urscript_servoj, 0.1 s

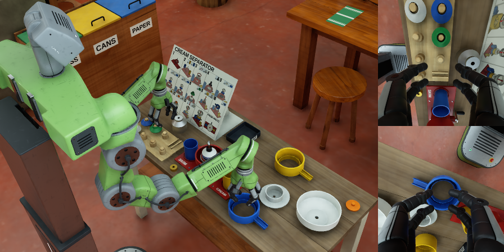R joints 18 -17 56 67 52 -137 -79, 453 -316 861, 0 0 -100, -39 92 0, 30, tips 19 -23 146, 18 23 147, -18 23 147, -18 -23 146. L joints 4 -3 48 61 129 136 -55, 520 228 864, 0 -1 -100, 100 1 0, 53, tips 19 35 146, 18 -34 146, -18 -34 146, -18 34 146. Torso joints 738. Base. Camera -311 -1011 2174, 45 58 -68, 74 -66 -7
servoj([0.3096, -0.2883, 0.9833, 1.1781, 0.9028, -2.3865, -1.3834]) # right
rq_move(194) # right
set_thumb([0.019, -0.023, 0.146]) # right
set_index([0.018, 0.023, 0.147]) # right
set_middle([-0.018, 0.023, 0.147]) # right
set_ring([-0.018, -0.023, 0.146]) # right
servoj([0.0738, -0.0437, 0.8337, 1.0718, 2.2569, 2.3720, -0.9556]) # left
rq_move(148) # left
set_thumb([0.019, 0.035, 0.146]) # left
set_index([0.018, -0.034, 0.146]) # left
set_middle([-0.018, -0.034, 0.146]) # left
set_ring([-0.018, 0.034, 0.146]) # left
set_torso([0.738])
set_base([0.000, 0.000, 0.0000])

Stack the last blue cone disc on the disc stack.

servoj([0.3087, -0.2880, 0.9832, 1.1779, 0.9019, -2.3866, -1.3828]) # right
rq_move(195) # right
set_middle([-0.018, 0.022, 0.146]) # right
servoj([0.2000, -0.0094, 0.7886, 1.0417, 2.3010, 2.2951, -1.0308]) # left
rq_move(147) # left
set_middle([-0.018, -0.035, 0.146]) # left
set_base([0.000, 0.000, 0.0001])
